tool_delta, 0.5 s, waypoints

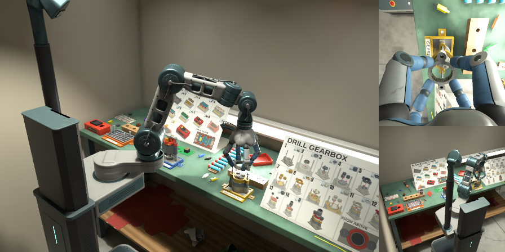R 219 645 1072, 0 100 0, 99 0 11, 51, tips 0 -35 157, 34 0 157, 0 35 157, -36 0 157. Base. Camera 791, 1 41 91, 100 -1 0

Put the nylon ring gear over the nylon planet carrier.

R503500511500500500486t500511497i485500494m499484494r516500495 B500500500
